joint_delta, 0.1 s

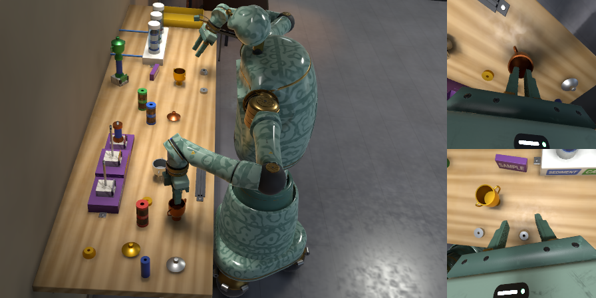R joints 109 125 -94 129 -106 74 -33, 340 -497 117, 49 13 -86, 26 -97 0, 54. L joints 108 96 -95 123 126 -112 83, 365 453 95, -1 1 -100, -33 94 1, 13. Torso joints 225. Base. Camera 314 1604 1259, -6 -77 -63, -100 0 9

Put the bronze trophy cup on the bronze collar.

hold
